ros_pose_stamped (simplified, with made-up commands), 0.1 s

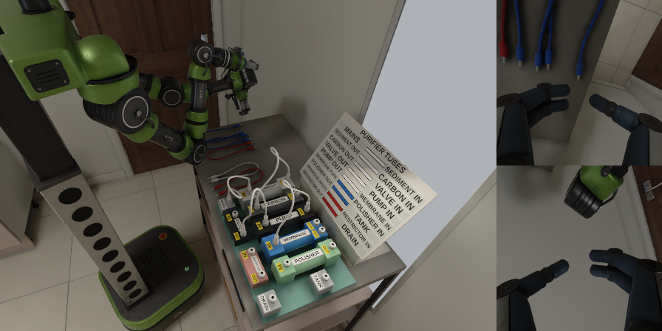R 628 -82 1288, 86 39 -34, -34 92 21, 27, tips 0 -22 129, 12 21 130, -12 21 130. L 712 66 939, 1 1 -100, 17 99 1, 25, tips 0 22 130, 12 -20 130, -12 -21 130. Base. Camera -71 -893 1757, 47 54 -70, 76 -65 1
right_pose: {position: {x: 0.6281, y: -0.0820, z: 1.2884}, orientation: {x: -0.084, y: 0.815, z: 0.183, w: 0.544}}
right_gripper: {position: 0.0266}
right_thumb: {thumb_x: 0.0000, thumb_y: -0.0223, thumb_z: 0.1292}
right_index: {index_x: 0.0115, index_y: 0.0214, index_z: 0.1305}
right_middle: {middle_x: -0.0115, middle_y: 0.0213, middle_z: 0.1302}
left_pose: {position: {x: 0.7123, y: 0.0663, z: 0.9386}, orientation: {x: 0.085, y: 0.996, z: 0.007, w: 0.003}}
left_gripper: {position: 0.0255}
left_thumb: {thumb_x: 0.0000, thumb_y: 0.0220, thumb_z: 0.1295}
left_index: {index_x: 0.0115, index_y: -0.0204, index_z: 0.1303}
left_middle: {middle_x: -0.0115, middle_y: -0.0207, middle_z: 0.1303}
base: {forward: 0.0000, left: 0.0000, turn_left: 0.000}

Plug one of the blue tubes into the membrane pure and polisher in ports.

right_pose: {position: {x: 0.6277, y: -0.0814, z: 1.2886}, orientation: {x: -0.084, y: 0.815, z: 0.183, w: 0.544}}
right_gripper: {position: 0.0261}
right_thumb: {thumb_x: 0.0000, thumb_y: -0.0224, thumb_z: 0.1292}
right_index: {index_x: 0.0115, index_y: 0.0214, index_z: 0.1310}
right_middle: {middle_x: -0.0115, middle_y: 0.0221, middle_z: 0.1304}
left_pose: {position: {x: 0.7119, y: 0.0672, z: 0.9206}, orientation: {x: 0.086, y: 0.996, z: 0.008, w: 0.003}}
left_gripper: {position: 0.0260}
left_thumb: {thumb_x: 0.0000, thumb_y: 0.0225, thumb_z: 0.1293}
left_index: {index_x: 0.0115, index_y: -0.0207, index_z: 0.1304}
left_middle: {middle_x: -0.0115, middle_y: -0.0210, middle_z: 0.1305}
base: {forward: -0.0002, left: -0.0001, turn_left: 0.000}
